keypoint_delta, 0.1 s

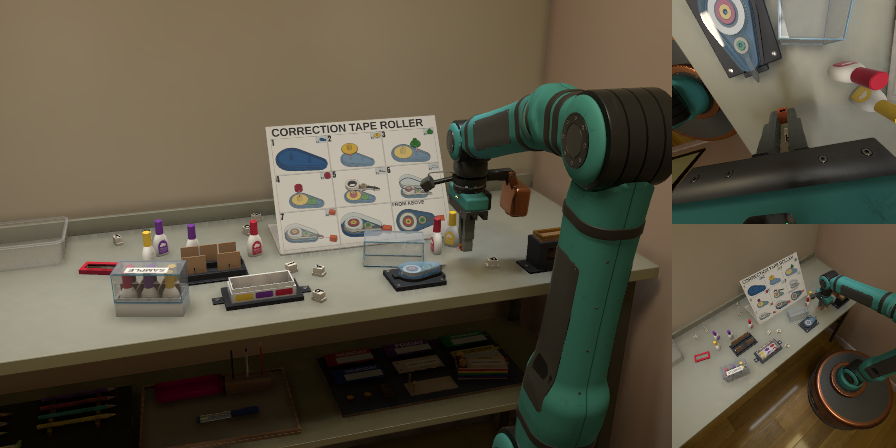R 266 603 1378, 0 100 0, -17 0 99, 11. Camera 661, 0 37 93, 100 1 0

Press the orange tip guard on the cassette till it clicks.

R477517473498500511498501489
